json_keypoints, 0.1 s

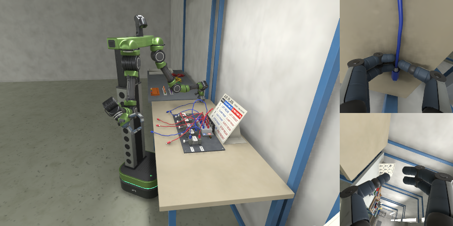R 402 -611 282, 97 18 -16, 8 42 91, 24, tips 0 -21 130, 12 20 130, -12 20 131. L 419 642 0, 6 2 -100, -72 69 -3, 6, tips 0 12 129, 12 -11 131, -12 -11 131. Base. Camera 961 -1466 804, -37 83 -40, 91 41 0
{"right": {"points": [286.1, -632.8, 301.7, 400.8, -620.3, 262.1, 404.2, -602.0, 301.9], "thumb": [0.0, -21.2, 129.6], "index": [11.5, 19.8, 130.5], "middle": [-11.5, 19.9, 130.7]}, "left": {"points": [411.7, 640.3, 120.2, 409.2, 651.1, 0.1, 427.9, 633.2, 0.9], "thumb": [0.0, 11.9, 128.7], "index": [11.5, -11.0, 131.0], "middle": [-11.5, -11.2, 130.8]}, "base": [0.0, 0.0, 0.000]}

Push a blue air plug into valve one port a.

{"right": {"points": [286.5, -632.4, 301.6, 401.2, -620.1, 261.9, 404.6, -601.7, 302.0], "thumb": [0.0, -21.5, 129.1], "index": [11.5, 19.9, 130.4], "middle": [-11.5, 20.3, 130.4]}, "left": {"points": [411.9, 640.0, 118.1, 411.4, 648.4, -2.0, 425.9, 634.6, -1.4], "thumb": [0.0, 7.8, 129.7], "index": [11.5, -5.5, 131.0], "middle": [-11.5, -6.2, 130.8]}, "base": [0.0, 0.1, 0.000]}
